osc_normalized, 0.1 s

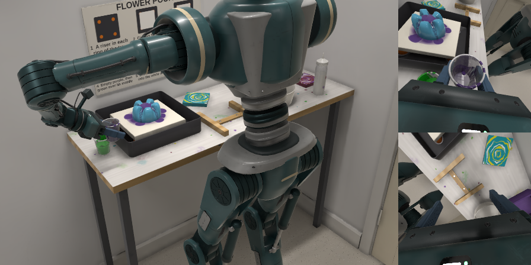R 340 -164 224, 4 8 -100, 91 -41 0, 110. L 320 300 108, -5 -84 -55, -100 6 0, 49. Base. Camera -763 720 758, 71 -48 -51, -57 -82 -3

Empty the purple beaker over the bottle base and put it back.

[0.000, 0.000, 0.000, 0.000, 0.000, 0.000, -1.00, -0.007, 0.008, -0.099, 0.000, 0.000, 0.000, 0.14, 0.000, 0.000, 0.000]
